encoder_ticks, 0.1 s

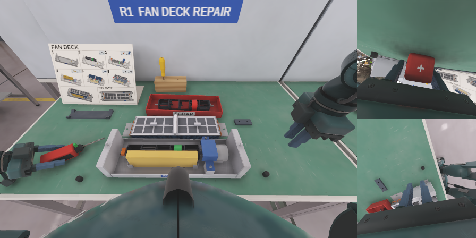R joints 119 81 -111 131 -81 94 -30, 322 -320 182, 0 -1 -100, -98 18 0, 20. L joints 85 92 -129 82 -4 58 -125, 360 453 24, 45 -75 -49, 86 51 1, 63. Torso joints 367. Base. Head 0 47. Camera 109 0 494, 68 0 -73, 0 -100 0
3408,2969,789,3534,1124,3115,1702,20,3020,3092,581,2980,2000,2706,620,63,367,0,0,2048,2047,2583

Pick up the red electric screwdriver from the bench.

3408,2969,789,3534,1124,3115,1702,20,3020,3092,581,2980,1999,2706,620,28,367,0,0,2048,2048,2583
